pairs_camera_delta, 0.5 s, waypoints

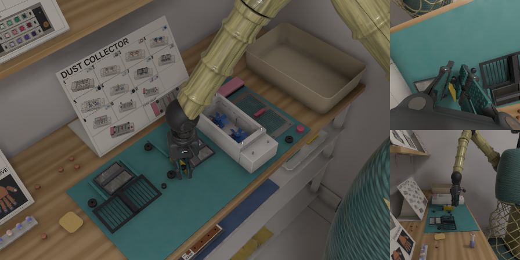R -32 113 1271, 0 65 76, -99 12 -11, 15. Base. Camera 1124, 0 -65 -76

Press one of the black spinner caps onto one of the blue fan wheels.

position x=+83 y=-83 z=+29 rotation rx=-0.3 ry=+21.0 rz=+23.7 grip=-15 | base forward=+0 left=+0 turn_left=+0.0
